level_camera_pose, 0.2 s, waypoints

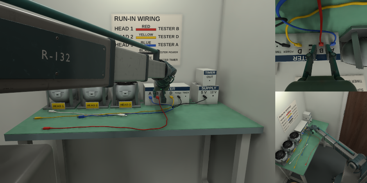R 112 239 982, -6 65 76, -100 0 -8, 27. Base. Camera 313, 0 22 98, 100 1 0
R528560496494565576400500492027 B500500500

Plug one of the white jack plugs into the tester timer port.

R518552481525566571406500533027 B499500500
